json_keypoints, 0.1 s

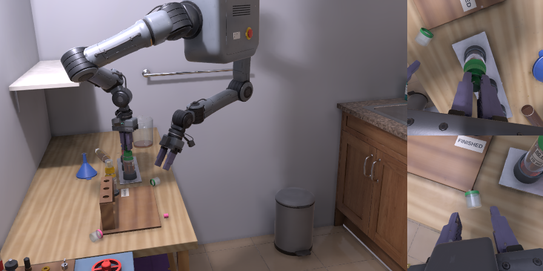R 182 183 74, 15 54 -83, 96 -27 0, 46. L 322 233 148, 0 0 -100, 96 26 0, 13. Base. Camera -843 1400 717, 53 -79 -31, -84 -55 -3
{"right": {"points": [163.9, 117.6, 173.6, 150.0, 191.4, 74.4, 213.8, 173.7, 74.3]}, "left": {"points": [321.7, 233.4, 267.6, 337.7, 237.4, 147.5, 305.5, 228.5, 147.6]}, "base": [0.0, 0.0, 0.000]}

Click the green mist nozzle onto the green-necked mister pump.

{"right": {"points": [164.0, 117.4, 173.4, 150.1, 191.2, 74.1, 213.9, 173.5, 74.1]}, "left": {"points": [321.7, 233.3, 267.6, 331.3, 235.6, 147.6, 311.8, 230.3, 147.6]}, "base": [0.0, -0.1, 0.000]}
